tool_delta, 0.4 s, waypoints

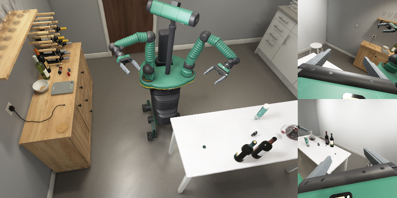R -105 932 1028, 65 28 -71, -63 -32 -70, 110. L 498 1017 1037, -81 26 -52, -54 -1 84, 110. Base. Camera 1413, 1 78 63, 100 -1 0

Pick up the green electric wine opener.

R503497501500500500500 L498499497500500500500 B520555501
